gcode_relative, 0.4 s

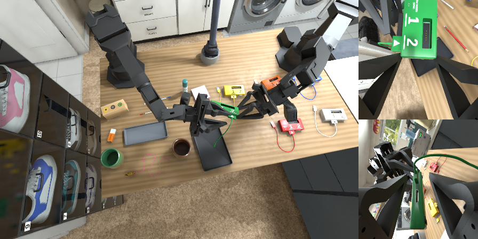R 467 -49 248, 3 98 -20, 44 -20 -87, 37. L 444 11 228, 21 -72 -66, -78 28 -56, 54. Camera 657 -199 748, -37 0 -93, 7 100 -3

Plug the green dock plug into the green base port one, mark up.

T1 G91 G1 X-0.2 Y1.0 Z-1.2 A0.0 B0.0 C0.0 S37.1
T2 G91 G1 X0.0 Y0.0 Z0.0 A0.0 B0.0 C0.0 S50.2
